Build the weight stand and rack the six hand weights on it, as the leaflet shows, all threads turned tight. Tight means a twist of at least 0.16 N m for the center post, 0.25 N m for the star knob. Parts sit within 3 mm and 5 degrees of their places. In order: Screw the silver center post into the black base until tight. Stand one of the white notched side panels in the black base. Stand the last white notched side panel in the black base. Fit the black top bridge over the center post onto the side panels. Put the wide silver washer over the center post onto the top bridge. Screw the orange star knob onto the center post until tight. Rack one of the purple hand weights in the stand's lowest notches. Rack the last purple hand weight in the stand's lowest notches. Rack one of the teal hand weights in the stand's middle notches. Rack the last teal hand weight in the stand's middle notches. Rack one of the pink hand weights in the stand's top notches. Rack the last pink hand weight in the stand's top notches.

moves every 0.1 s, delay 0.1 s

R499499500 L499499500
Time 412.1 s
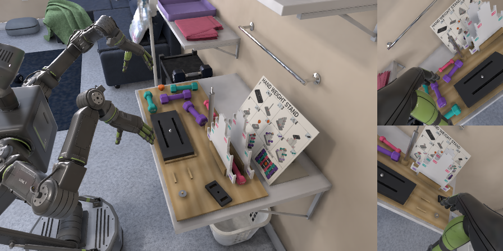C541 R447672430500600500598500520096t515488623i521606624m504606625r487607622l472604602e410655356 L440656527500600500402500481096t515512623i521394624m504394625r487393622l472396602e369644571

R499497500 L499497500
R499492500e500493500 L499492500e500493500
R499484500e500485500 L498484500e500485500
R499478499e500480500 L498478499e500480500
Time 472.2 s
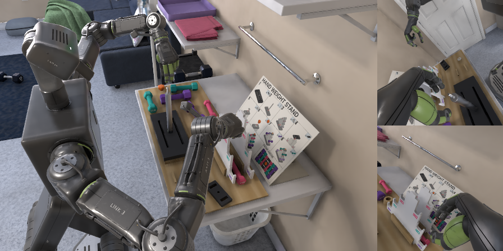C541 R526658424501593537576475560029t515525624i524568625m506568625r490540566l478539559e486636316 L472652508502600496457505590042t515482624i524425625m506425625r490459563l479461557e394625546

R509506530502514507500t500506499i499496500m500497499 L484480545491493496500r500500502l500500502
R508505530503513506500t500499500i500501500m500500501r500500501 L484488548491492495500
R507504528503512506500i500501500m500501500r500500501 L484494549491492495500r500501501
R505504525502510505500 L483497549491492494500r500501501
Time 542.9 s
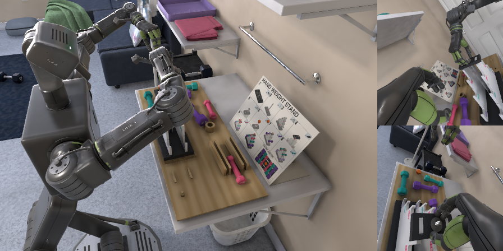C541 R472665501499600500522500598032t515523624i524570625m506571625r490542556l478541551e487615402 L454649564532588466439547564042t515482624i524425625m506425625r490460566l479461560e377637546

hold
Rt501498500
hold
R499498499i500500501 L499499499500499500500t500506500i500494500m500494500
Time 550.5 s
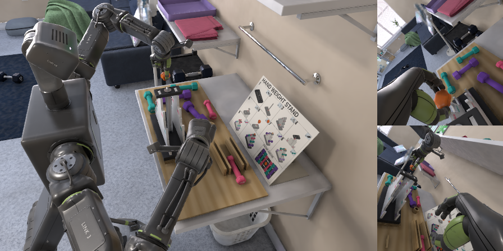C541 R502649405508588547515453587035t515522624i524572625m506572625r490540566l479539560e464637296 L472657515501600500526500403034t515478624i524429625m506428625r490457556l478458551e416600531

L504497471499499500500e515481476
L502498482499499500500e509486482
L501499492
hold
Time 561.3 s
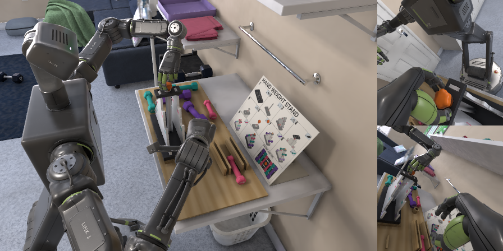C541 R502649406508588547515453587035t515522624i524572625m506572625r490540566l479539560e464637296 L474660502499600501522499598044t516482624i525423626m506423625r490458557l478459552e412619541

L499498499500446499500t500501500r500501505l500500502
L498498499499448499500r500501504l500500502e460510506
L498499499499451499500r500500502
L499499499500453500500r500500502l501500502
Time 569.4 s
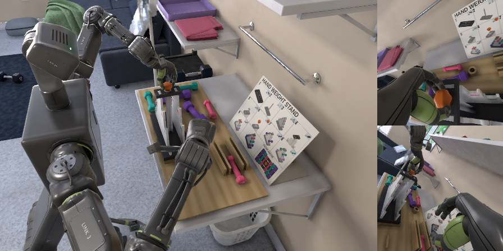C541 R502649405508588547515452587035t515522624i524572625m506572625r490540566l479539560e464637296 L474661501500600500430500428033t517477624i524429625m506428625r490459560l479460554e400608540

L498500500500549500500
L498500500499546500500t498488497r499499498l500499499
L498500500499545499500e486517503
L499500501499545499500
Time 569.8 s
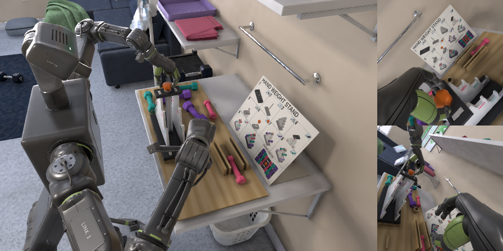C541 R502649405508588547515453587035t515522624i524572625m506572625r490540566l479539560e464637296 L474661501499600500400499504033t516477624i524429625m506428625r490458557l479459552e387623546

L499499501500546500500e509509502
L499499501500548500500e519512503
L499500501499551500500
L499500501499552500500
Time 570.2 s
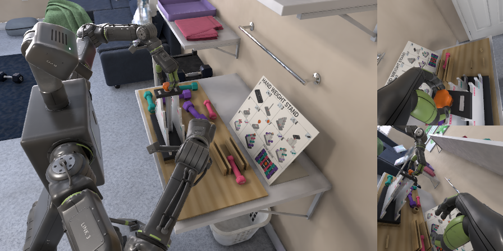C541 R502649405508588547515453587035t515522624i524572625m506572625r490540566l479539560e464637296 L474661501499600501427499568033t516477624i524429625m506428625r490458556l478459552e390628546

L500499500499553500500
L500499500500554501500t498487497r500499499l500499499
L500499500500554501500e548492487
L500499499500554500500e545489484
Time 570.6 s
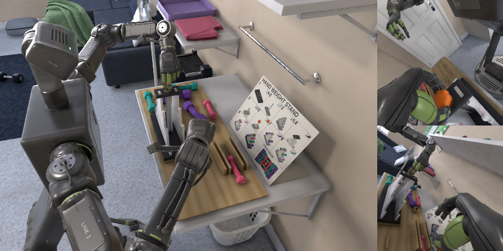C541 R502649405508588547515453587035t515522624i524572625m506572625r490540566l479539560e464637296 L474661502500600500488500599033t516477624i524429625m506428625r490458556l478459552e407626544

L500499499500553500500t498491498i500505499m500505498
L500499499501548500500t500497500i500501500m500502500e537493482
L500499499501544500500t500501500i500499500m500499500e528483481
L499499499501518501500t500503500i500496500m500496500e510479488
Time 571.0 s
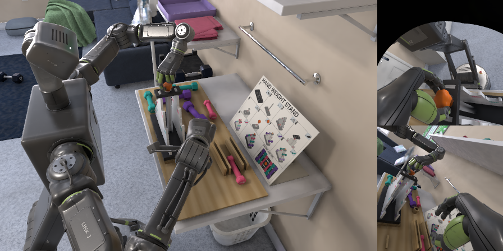C541 R502649406508588547515453587035t515522624i524572625m506572625r490540566l479539560e464637296 L474661502500600500570500572034t516478624i524429625m506428625r490457556l478458551e424623538

L499499499501478501500t499504500i500496500m500495500
L498499501500454500500m500497500e469500515
L497499502500447499500r500501501l500501501
L497499502500446500500t499501500r500502504e456505517
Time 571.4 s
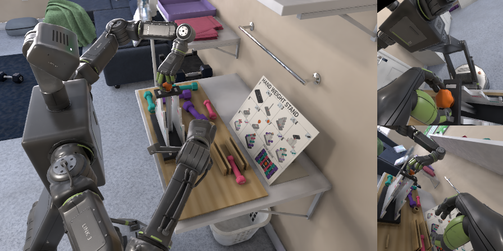C541 R502649405508588547515452587035t515522624i524572625m506572625r490540566l479539560e464638296 L474661501500600500557500582042t516482624i524425625m506424625r490457556l478458551e421618538

L498499501500446500500t499501500i500499500r500501504l500501504
L499499499500446500500r500501507l501502506
L499499499500446499500l501501504e455508508
L498499499500448499500r500500504
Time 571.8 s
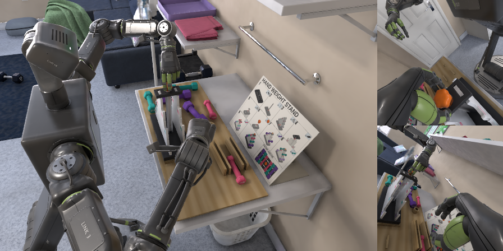C541 R502649406508588547515453587035t515522624i524572625m506572625r490540566l479539560e464637296 L474661502499600500479499598044t515483624i524424625m506424625r490459560l478459554e401622544

L498499499499452499500r500500502l500500502
L499499499499454500500r500500502
L499499499500454500500
L500499498500455500500l501500501e494492498
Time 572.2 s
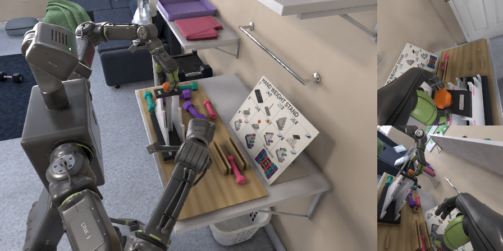C541 R502649405508588547515453587035t515522624i524572625m506572625r490540566l479539560e465638296 L473661502499600500418500557044t515483624i524424625m506424625r490459565l478460558e387625546

L499499499500455500500
L499498499500455500500
L499499499500454500500l500501501
L500498499500451500500
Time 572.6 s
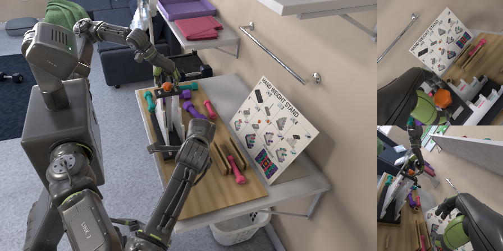C541 R502649405508588547515453587035t515522624i524572625m506572625r490540566l479539560e465638296 L473661501499600500400499492044t515483624i524424625m506424625r490459566l479460559e388620545

L500498499500448500500
L500499499500447500500
L500499499500447500500t500489500i500510500m500511500
L500499500500446500500t500488500i500512500m500512500
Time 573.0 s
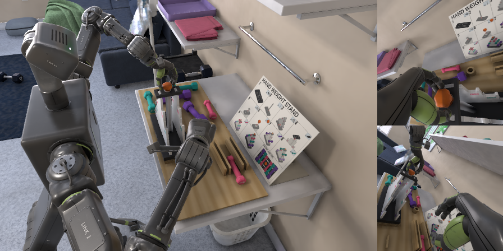C541 R502649405508588547515453587035t515522624i524572625m506572625r490540566l479539560e465637296 L474661501500600499427500432044t515483624i524424625m506424625r490459566l478461559e404605538

L499499500500456500500t500489500i500511500m500511500e535481475
L498500499500478500500t501497498i499499499m500501498
Lt502491497i498500499m500503497r500500497l501499498
Lt503486496i498503498m500506496
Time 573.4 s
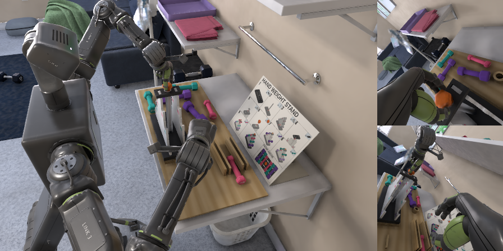C541 R502649405508588547515453587035t515522624i524572625m506572625r490540566l479539560e464637296 L474660501501600500487501401034t514478625i525430626m506429627r490459566l478461559e418597529

L498500500500500501500t502488498i499505499r500500497l501499497
Lt501487498i499508499m500509498r500500497l501500498
Li499507499l500500498
L498499500499510500500t501492498i499505499m500506498r500500497l500500498
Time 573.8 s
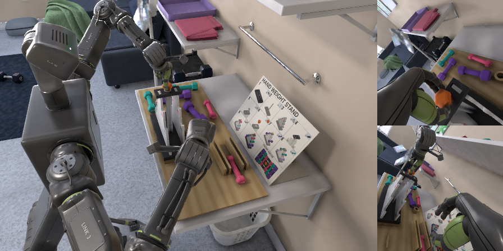C541 R502649405508588547515453587035t515522624i524572625m506572625r490540566l479539560e464637296 L474661501500600501489501401034t515477624i524428625m506428625r490459562l479460556e418597528

L498500501499532500500t501491498l500500498
L498500501500548500500t500489498i500506499m500507498r500499497l500499498
L497499501500553500500t500487498l500499498e455530528
L498500501500553500500t499487497i500507499m500507498r500499497l500499498
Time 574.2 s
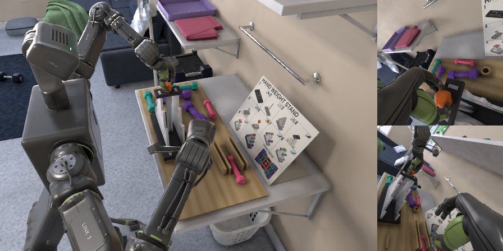C541 R502649405508588547515452587035t515522624i524572625m506572625r490540566l479539560e464637296 L474661501500600500458500409034t516477624i523428625m506428625r490459560l479460554e409603535

L498500500500552500500m500508498l500499498
L499500500500550500500r500499498
L499500500499549500500e471530509
L499500500499547500500
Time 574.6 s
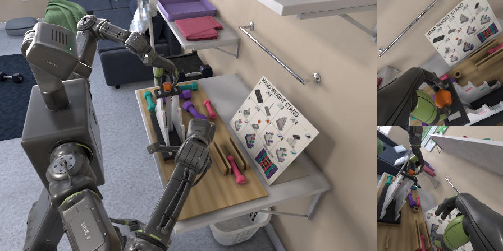C541 R502649405508588547515453587035t515522624i524572625m506572625r490540566l479539560e464638296 L474661501499600500403499475034t516477624i524428625m506428625r490458556l478458551e391619544

L499500500499546500500
L499500501500545500500
L499500501500546500500
L499500500500549500500e522504501
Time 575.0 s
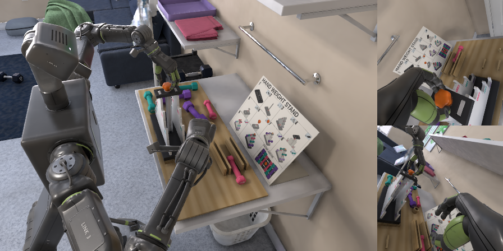C541 R502649405508588547515453587035t515522624i524572625m506572625r490540566l479539560e465638296 L474661502499600500407499536034t516477624i524429625m506428625r490458556l478458551e387626546

L499500500500552500500
L499500501500553500500t500489498i499505499m500506498r499499500
L499499500500554500500t500487498i499506499m499507498
L499499500500554500500e546490489
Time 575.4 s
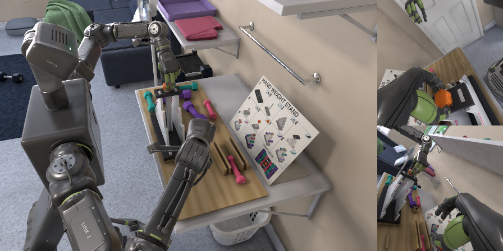C541 R502649406508588547515453587035t515522624i524572625m506572625r490540566l479539560e465637296 L474661502500600500466500594034t516477624i524429625m506428625r490458556l478458551e399626546

L499500500500554500500t500487497
L499500500501554500500e545490483
L500499500501551500500t500493499i500503499m500504499
L500499499501547500500t500500501i501500500m501500500e534493482
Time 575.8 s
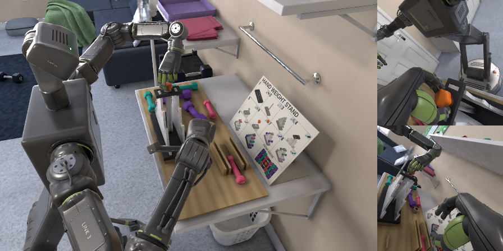C541 R502649405508588547515453587035t515522624i524572625m506572625r490540566l479539560e464637296 L474661502500600500537500593034t516477624i524429625m505428625r489457556l478458551e418623540

L499499499500537500500t500502500i500498500m500498500e522486484
L498499500500502500500t499504500i500496500m500496500e500487496
L498500501501466500500t499504499i499495500m500495500e478496510
L498500502500449500500m500497500
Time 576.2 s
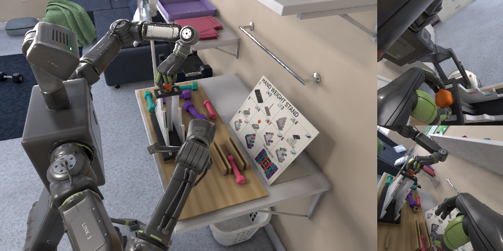C541 R502649405508588547515453587035t515522624i524572625m506572625r490540566l479539560e464637296 L474661501500600500578500562039t516480625i524426625m506426625r489457556l478458551e426618535

L498499502500446499500t500502500r500502503l501502502e459506518
L498499501500446499500r501503504l501502503
L498499499500446499500t500501500r500502506l501502506e453506513
L498498499500446499500
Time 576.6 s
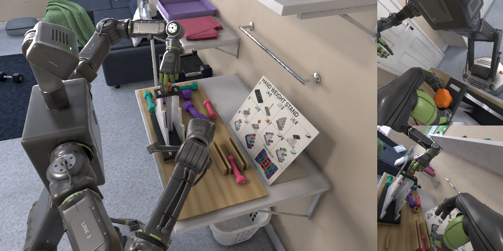C541 R502649406508588547515453587035t515522624i524572625m506572625r490540566l479539560e464637296 L474661502499600501511499599045t516483624i524423625m506423625r490459558l478460553e409620542

L499498499500447499500r500500503l500501503
L499499499499450499500m501500500r500500502l500500502
L499499499499452500500r500500502e472505502
L499499499500454500500r500500502l501500502
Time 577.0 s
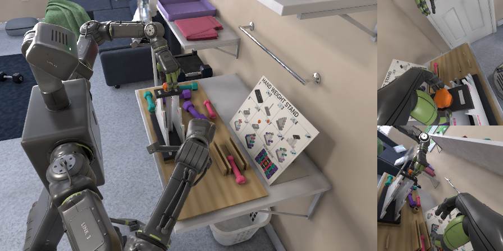C541 R502649405508588547515453587035t515522624i524572625m506572625r490540566l479539560e464638296 L474661502500600500437500577046t516484624i524423625m506423625r490460563l478461558e391624546

L499499498500455500500r500500502
L499499498500455500500
L499498499500455499500e505485496
L499498500500455499500
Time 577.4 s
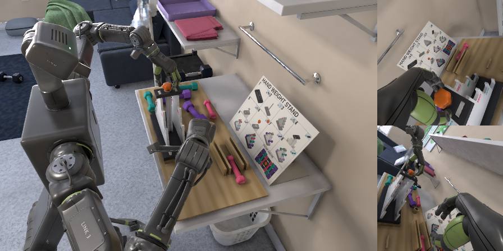C541 R502649406508588547515453587035t515522624i524572625m506572625r490540566l479539560e465637296 L474661501499600500402499519046t516484624i524423625m507423625r490460566l479461559e386624546

L499499500500452500500e526475493
L500499499500450500500
L501499499500448500500
L500499499500447500500t499497500i500504500m500504500e547461474
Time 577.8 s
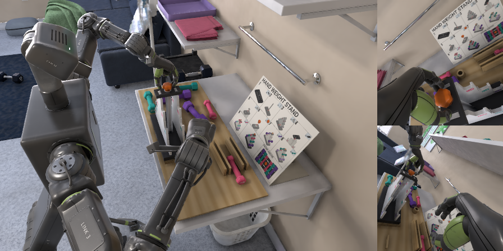C541 R502649405508588547515453587035t515522624i524572625m506572625r490540566l479539560e465637296 L473661502500600500414500449046t516484624i524423625m507423625r490460566l479461560e396613542

L500499499500446500500t499488500i500512500m500512500
L499499499500447500500i500512500m500512500
L498499499500465500500t500493500i500506500m500502500e527486480
L498500500500486501500t502496499i499502499m499503498
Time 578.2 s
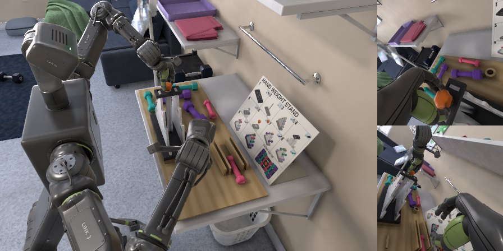C541 R502649405508588547515453587035t515522624i524572625m506572625r490540566l479539560e465637296 L474661501501600500477500403035t514479625i524430626m507429627r490460566l479461560e416599531

Lt503491498i499504498m499506497r500500498l500499498
Lt504486497i499507498m499510497r500500497l501500497
L498499500499502500500m500509497
L499499499499519500500t501485496i499509498m500509497r500500497l501500497
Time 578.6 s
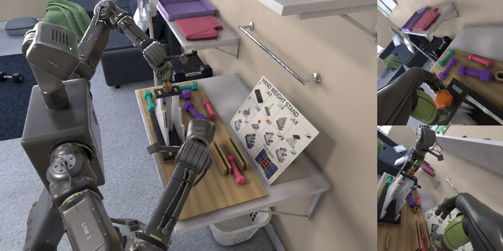C541 R502649405508588547515453587035t515522624i524572625m506572625r490540566l479539560e464637296 L474661501500600500489500401034t515478625i524429625m506429626r490460564l479461558e418598528

L498500499500540500500r500500497
L498500499500551500500t500486497l500500498e459524527
L498499499500554500500r500500497l500500498
L498499499500553500500
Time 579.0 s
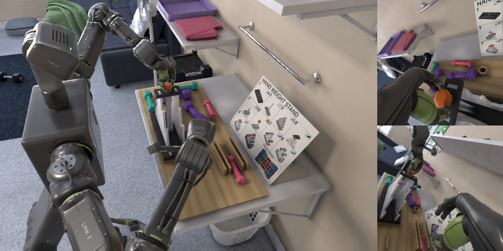C541 R502649405508588547515453587035t515522624i524572625m506572625r490540566l479539560e464638296 L474661501500600500443500418034t516478624i524429625m507429625r490460561l479461555e407604536

L498500499499552500500r500499497l500499498
L498500499499550500500e465535513
L498499499500547499500
L498499499500546499500t500486497r500499499l500499499
